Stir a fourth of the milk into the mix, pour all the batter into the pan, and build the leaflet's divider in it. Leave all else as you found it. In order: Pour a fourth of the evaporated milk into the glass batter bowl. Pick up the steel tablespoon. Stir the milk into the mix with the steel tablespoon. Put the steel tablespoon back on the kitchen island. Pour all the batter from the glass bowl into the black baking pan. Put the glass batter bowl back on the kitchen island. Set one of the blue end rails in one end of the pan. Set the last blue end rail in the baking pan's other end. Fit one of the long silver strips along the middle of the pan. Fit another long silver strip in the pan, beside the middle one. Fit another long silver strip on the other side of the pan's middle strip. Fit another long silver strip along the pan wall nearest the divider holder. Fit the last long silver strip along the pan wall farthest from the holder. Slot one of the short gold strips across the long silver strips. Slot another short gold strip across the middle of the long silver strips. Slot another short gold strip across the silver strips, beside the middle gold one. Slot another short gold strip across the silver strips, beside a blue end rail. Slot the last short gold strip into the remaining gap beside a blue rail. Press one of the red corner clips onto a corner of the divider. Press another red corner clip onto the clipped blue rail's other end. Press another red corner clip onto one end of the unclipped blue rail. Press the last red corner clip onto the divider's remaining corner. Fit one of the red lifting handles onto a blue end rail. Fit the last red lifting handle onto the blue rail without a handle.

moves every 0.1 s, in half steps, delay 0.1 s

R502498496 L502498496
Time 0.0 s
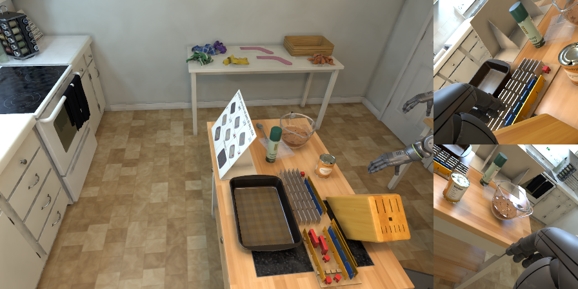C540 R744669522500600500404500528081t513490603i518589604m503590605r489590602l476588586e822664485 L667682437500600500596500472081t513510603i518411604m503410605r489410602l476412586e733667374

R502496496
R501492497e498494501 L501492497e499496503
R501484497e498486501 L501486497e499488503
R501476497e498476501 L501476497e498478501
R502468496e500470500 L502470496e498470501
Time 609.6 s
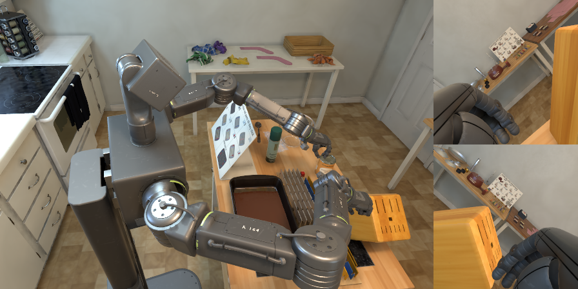C540 R614673382524597502597475509009t512528604i520550606m505550605r492534556l482533550e545616314 L607673448524597502403524491009t513471604i520450606m505450605r492466555l482467550e507619479

hold
hold
hold
hold
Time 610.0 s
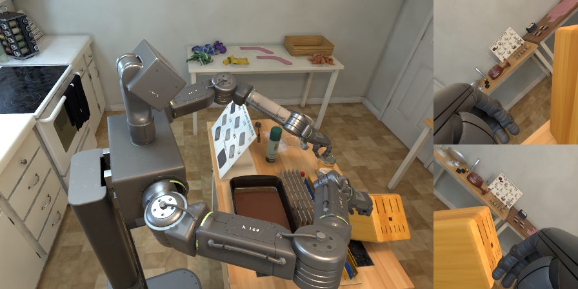C540 R614673382524597502597475509009t512528604i520550606m505550605r492534556l482533550e545616314 L607673448524597502403524491009t513471604i520450606m505450605r492466555l482467550e507619479

hold
hold
hold
hold
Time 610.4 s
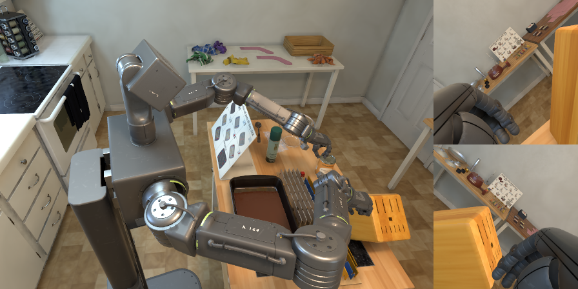C540 R614673382524597502597475509009t512528604i520550606m505550605r492534556l482533550e545616314 L607673448524597502403524491009t513471604i520450606m505450605r492466555l482467550e507619479

hold
hold
hold
hold
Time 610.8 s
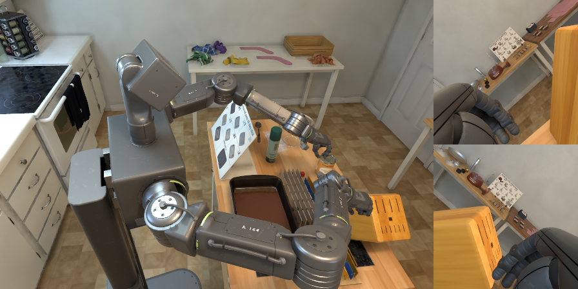C540 R614673382524597502597475509009t512528604i520550606m505550605r492534556l482533550e545616314 L607673448524597502403524491009t513471604i520450606m505450605r492466555l482467550e507619479

hold
hold
hold
hold
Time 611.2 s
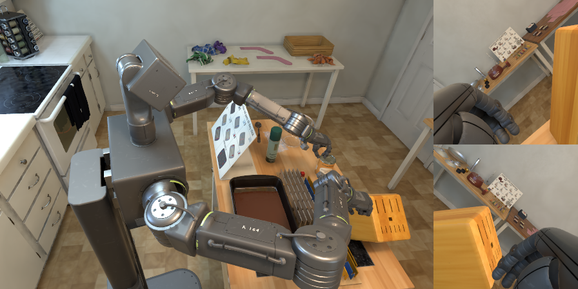C540 R614673382524597502597475509009t512528604i520550606m505550605r492534556l482533550e545616314 L607673448524597502403524491009t513471604i520450606m505450605r492466555l482467550e507619479

hold
hold
hold
hold
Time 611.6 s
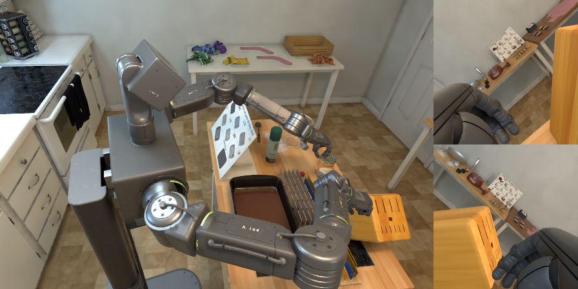C540 R614673382524597502597475509009t512528604i520550606m505550605r492534556l482533550e545616314 L607673448524597502403524491009t513471604i520450606m505450605r492466555l482467550e507619479

hold
hold
hold
hold
